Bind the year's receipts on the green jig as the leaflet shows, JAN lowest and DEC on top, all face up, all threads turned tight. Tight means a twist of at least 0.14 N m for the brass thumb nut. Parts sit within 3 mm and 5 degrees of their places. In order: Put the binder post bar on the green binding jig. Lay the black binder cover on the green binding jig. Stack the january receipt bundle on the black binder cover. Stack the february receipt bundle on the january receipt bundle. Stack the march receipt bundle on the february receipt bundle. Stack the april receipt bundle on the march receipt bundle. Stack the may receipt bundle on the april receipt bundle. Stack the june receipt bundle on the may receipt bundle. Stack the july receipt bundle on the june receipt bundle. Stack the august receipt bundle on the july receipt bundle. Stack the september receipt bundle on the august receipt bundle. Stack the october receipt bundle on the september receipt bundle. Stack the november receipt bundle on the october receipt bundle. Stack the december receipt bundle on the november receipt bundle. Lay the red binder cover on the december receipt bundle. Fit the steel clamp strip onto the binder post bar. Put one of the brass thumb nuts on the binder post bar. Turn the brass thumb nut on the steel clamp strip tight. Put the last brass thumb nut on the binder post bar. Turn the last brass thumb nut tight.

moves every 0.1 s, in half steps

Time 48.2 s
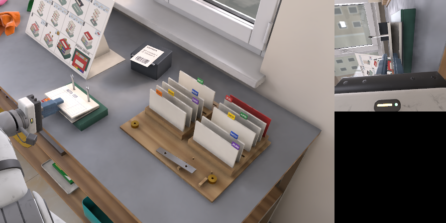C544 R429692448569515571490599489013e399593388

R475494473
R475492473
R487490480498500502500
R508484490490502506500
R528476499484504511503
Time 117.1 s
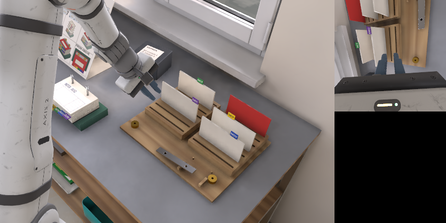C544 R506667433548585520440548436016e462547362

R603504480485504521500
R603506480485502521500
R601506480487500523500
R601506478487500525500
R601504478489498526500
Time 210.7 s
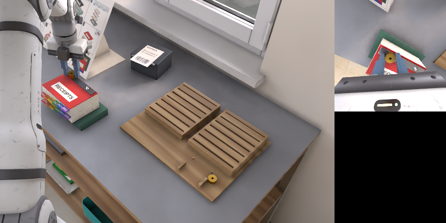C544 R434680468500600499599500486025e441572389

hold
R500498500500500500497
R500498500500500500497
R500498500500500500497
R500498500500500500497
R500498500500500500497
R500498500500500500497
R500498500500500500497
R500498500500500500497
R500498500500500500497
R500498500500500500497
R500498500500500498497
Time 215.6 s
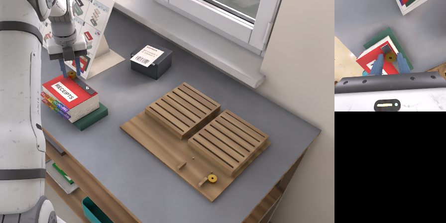C544 R434680467501600500595500532032e440571389

R500500500498434500500
R500500500498406500500
R500498500500394500500
R500498500500390500500
R500498500500388500500
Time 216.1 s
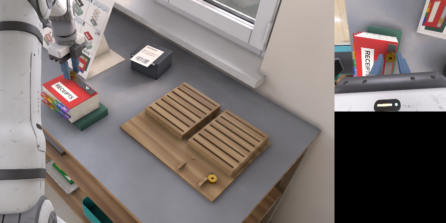C544 R434680467500600500542500591032e441571389

R500500500500388500500
R500500500500388500500
R500498500500388500500
R500498500500388500500
R500500500500388500500
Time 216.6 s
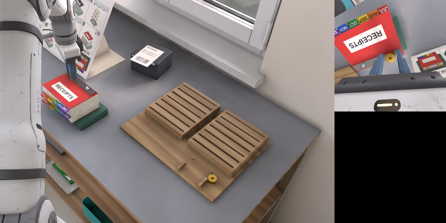C544 R434680468500600500443500582032e441571389

R500500500500388498500
R500500500500388498500
R500498500498388500500
R500498500498388500500
R500500500500388500500
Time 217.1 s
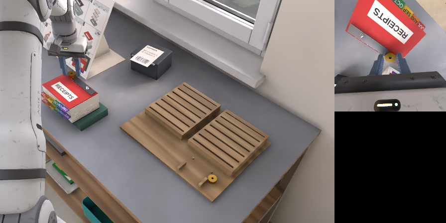C544 R435680468500600499400500494032e441572389

R500500498500388500500
R500498498500392500485
R500498500500416500500
R500500500500446500500
R500500500500474500500
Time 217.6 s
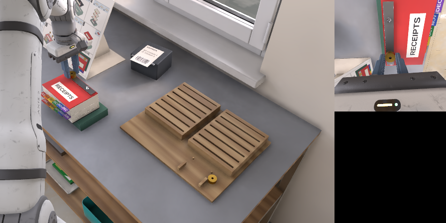C544 R435679468500600499437499422025e441572389

hold
R500500500500500498492
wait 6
R500502500
hold
hold
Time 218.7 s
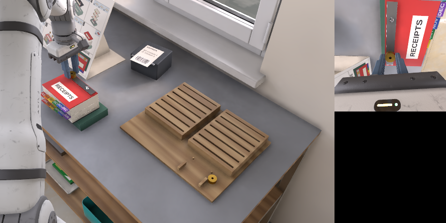C544 R435679467500600499440500420024e441572389

R500502500500534500500
R500504500502570500500
R500504500502594500500
R500506500500606500500
R500506500500612500500
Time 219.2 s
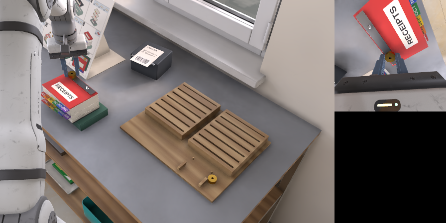C544 R435680468500600499402500481024e441572389

R500506500500612500500
R500506500500612500500
R500506500500614500500
R500506500500614500500
R500506500500612500500
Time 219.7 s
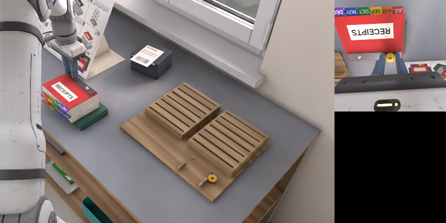C544 R434680468500600499433501574024e441572389

R500506500500612500500
R500506500500614500500
R500506500500614500500
R500504500500612500500
R500504498500614500500
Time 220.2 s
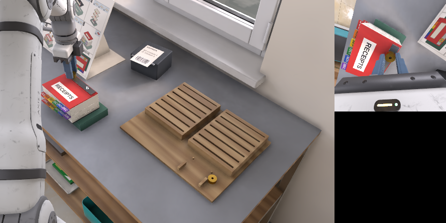C544 R434680468500600499527501596026e441572389

R500504498500608500500
R500504498500570500500
hold
hold
hold
R500502500500504500511
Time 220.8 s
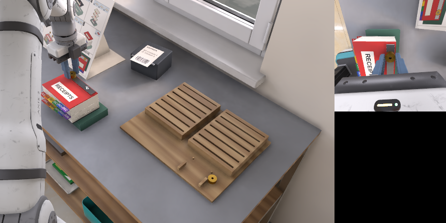C544 R435680468500600499563500578025e441572389

hold
R500502500500502500500
hold
hold
hold
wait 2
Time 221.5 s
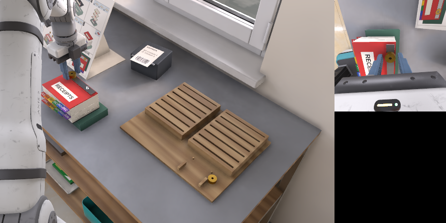C544 R435680468500600499564500577036e441572389

R500482498
R502468498
R510466494500496500500
R521476485500492500500
R543486468500484500500
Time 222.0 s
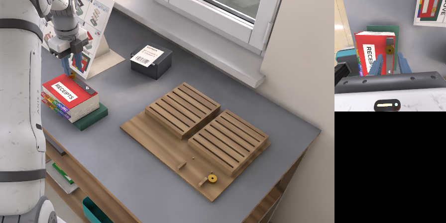C544 R438674465500600499560500580036e442568386

R564494454500478502500
R580500443498472502500
R588504439498470500500
R588506437500470500500
R588506435500470500500
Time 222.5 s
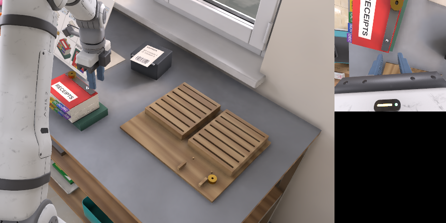C544 R459675450499600499538501593036e452559378

R588506435498470500500
R588508437498470500500
R588510437500468500500
R588512435500468498500
R586514435500468498500
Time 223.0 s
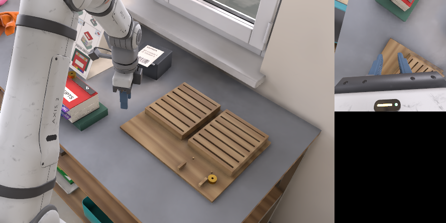C544 R483677432499600499510501600036e464554370

R586516437500468500500
R586516437500468500500
R586518437500470498500
R586520435500470498500
R586522437500470498500
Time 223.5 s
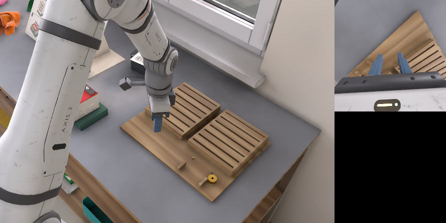C544 R506682415499600499481500598036e476552364

R586522437500470498500
R584522437500470498500
R584524437500468500500
R584526437498468500500
R586528437500470498500
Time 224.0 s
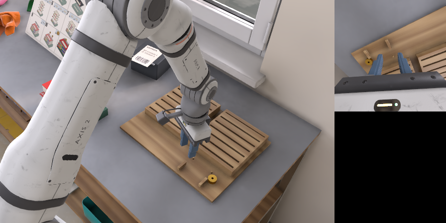C544 R528689399499600499454500589036e490555359

R582528439500470498500
R572526445500474498500
R558526458500478498500
R539524473500486498500
R521520483500492500500
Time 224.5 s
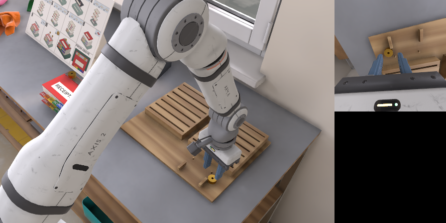C544 R544696387500600500438500578036e502560354

R508510492500496500500
R502502498
hold
hold
R500508500
R500518500
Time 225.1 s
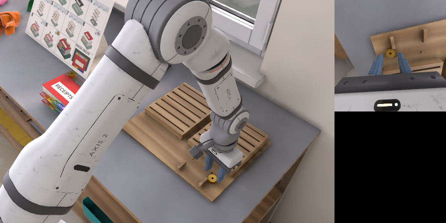C544 R545697387500600500437500578036e504562354

R500524500498502500500
R500524500
R500520500
R500516500
R500510500
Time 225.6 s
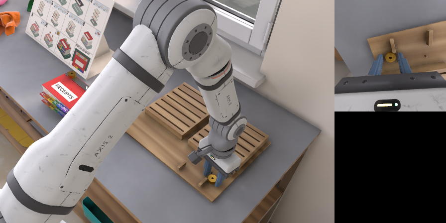C544 R545703386499600499438500578036e507565357

hold
hold
R500498500500500500465
hold
hold
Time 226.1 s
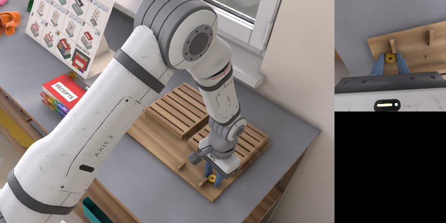C544 R545704387499600499438500578026e507566357

R500500500
hold
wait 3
R500480500
R498462500500498500500
R494458502500494500500
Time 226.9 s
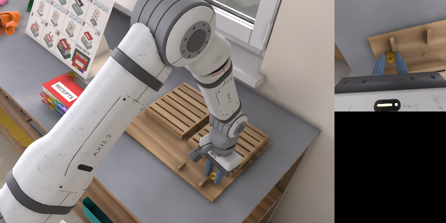C544 R545700387500600499437500578025e505563356

R490468506500490500500
R483474515500480500500
R473476519500470500500
R467478521500464502500
R465482523500462502500
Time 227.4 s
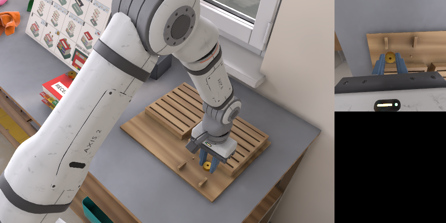C544 R539693390499600499422500563025e499558355

R467482525500462502500
R465482523500462500500
R465484523500460500500
R465484523500460502500
R467484523500462502500
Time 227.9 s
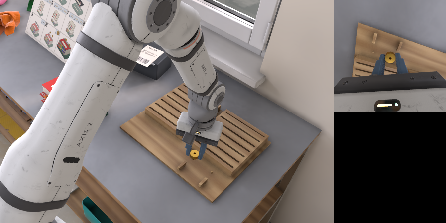C544 R530688397499600499405499531025e492555357

R467486523500462500500
R467486523500462500500
R467486523500462502500
R467486523500460502500
R467488523502460500500
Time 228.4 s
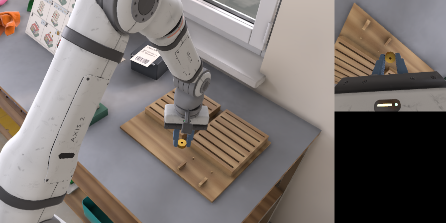C544 R521685403498600498400498495025e486553359

R467488523502462500500
R469488523500462500500
R471488523500462500500
R469490521500462498500
R469490521500460498500
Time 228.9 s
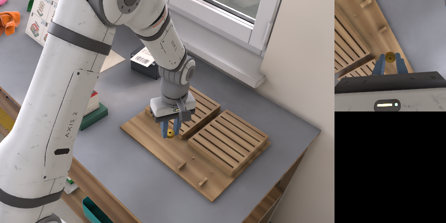C544 R513682409500600499408499460025e480551360

R469490521500460500500
R471490521500462500500
R469492521502462500500
R469492521502462500500
R469492521500462500500
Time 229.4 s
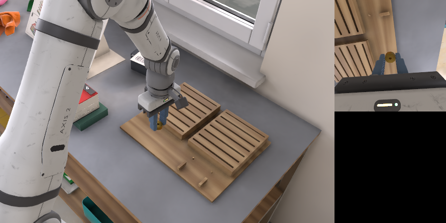C544 R504680415500600499428500430025e475551362

R471490523500460500500
R469492523500460500500
R469492521500462500500
R467492521500462500500
R467492523502462500500
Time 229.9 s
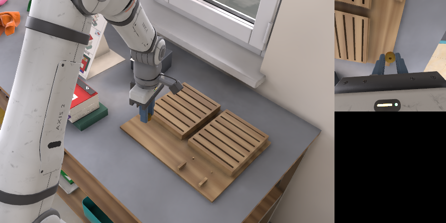C544 R496677421501600499458499409025e470550363

R467492523502462500500
R467492523500460500500
R467492523500460500500
R465494523500462502500
R465494523500462502500
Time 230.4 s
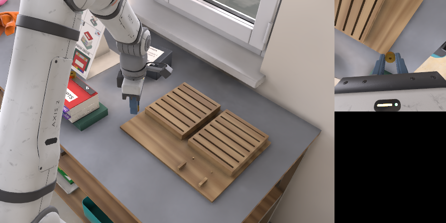C544 R487676427500600500493500400025e466551365

R465494525500462500500
R463494525500462500500
R463494525500460500500
R463494525500460500500
R463496525500462500500
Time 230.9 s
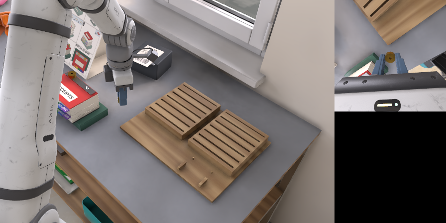C544 R477674434500600500530500404025e461552368

R461496525500462502500
R463496525500462502500
R463496525500462500500
R463496525500462500500
R463496525500460500500
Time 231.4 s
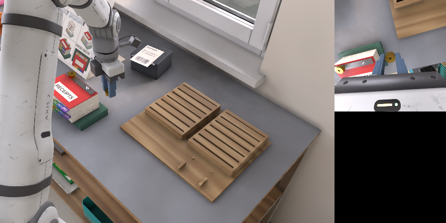C544 R467673441500600500561500421025e457554372

R465496525500460500500
R463498523500462500500
R463498523500462500500
R465498523500462500500
R465498525500462500500
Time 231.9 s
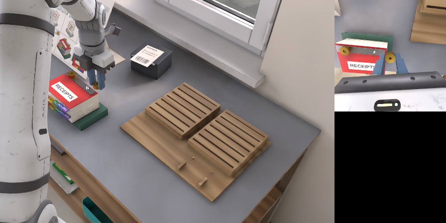C544 R457673448500600499585499448025e452556375

R465500525500462500500
R469502521500464500500
R473504519500468500500
R480506513500478500500
R486508509500486500500
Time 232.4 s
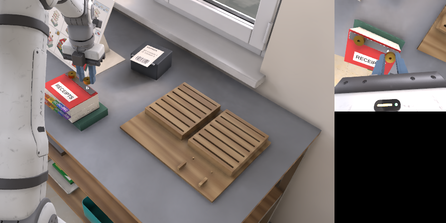C544 R450674453501600499597499475025e448559379

R492514504
R498516502
R500510500
hold
hold
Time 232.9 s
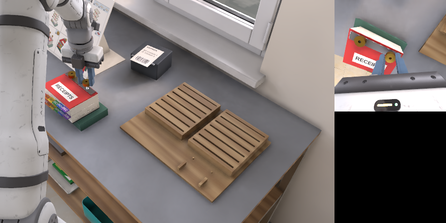C544 R449676454500600499598499478025e448561380

hold
R500506500500498500500
R500514500
R500516500500498502500
R500514500
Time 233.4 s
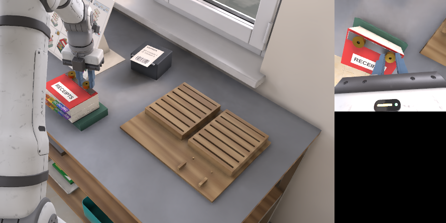C544 R449679454500600499598500480025e448562381

hold
hold
R500502500500532500500
R500502500500568500500
R500502500500592500500
